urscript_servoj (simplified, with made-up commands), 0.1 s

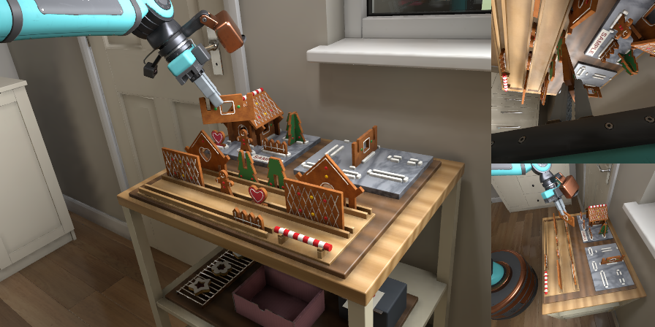R joints -30 -1 100 -29 71 74, 662 223 213, 39 -30 -87, 61 79 0, 7. Camera 238 -586 482, 46 78 -42, 83 -55 -13
servoj([-0.5151, -0.0103, 1.7464, -0.5076, 1.2308, 1.2976])
rq_move(240)

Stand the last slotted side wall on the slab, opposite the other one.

servoj([-0.4349, 0.0123, 1.7257, -0.4563, 1.0984, 1.0437])
